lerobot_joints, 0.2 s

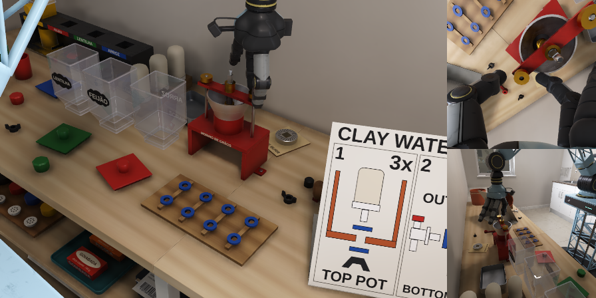R joints -3 37 4 92 -3 52 -38, 772 71 217, -1 0 -100, 69 73 -1, 51, tips 0 -39 176, 30 120 161, 0 36 178, -30 125 157. Torso joints 494. Camera 22 -457 728, 62 51 -59, 64 -76 2
{"j1.pos": -2.7, "j2.pos": 36.6, "j3.pos": 4.3, "j4.pos": 92.3, "j5.pos": -3.4, "j6.pos": 51.6, "j7.pos": -38.3, "grip.pos": 34, "thumb_x.pos": 0.0, "thumb_y.pos": -39.0, "thumb_z.pos": 176.1, "index_x.pos": 30.3, "index_y.pos": 120.4, "index_z.pos": 160.8, "middle_x.pos": 0.0, "middle_y.pos": 35.7, "middle_z.pos": 178.0, "ring_x.pos": -30.3, "ring_y.pos": 124.7, "ring_z.pos": 157.0, "t1.pos": 493.8}

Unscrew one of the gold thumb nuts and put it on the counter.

{"j1.pos": -2.8, "j2.pos": 36.5, "j3.pos": 4.1, "j4.pos": 92.3, "j5.pos": -3.2, "j6.pos": 51.6, "j7.pos": -37.5, "grip.pos": 28, "thumb_x.pos": 0.0, "thumb_y.pos": -34.0, "thumb_z.pos": 176.1, "index_x.pos": 30.3, "index_y.pos": 124.4, "index_z.pos": 156.9, "middle_x.pos": 0.0, "middle_y.pos": 30.7, "middle_z.pos": 178.0, "ring_x.pos": -30.3, "ring_y.pos": 124.3, "ring_z.pos": 157.7, "t1.pos": 493.8}
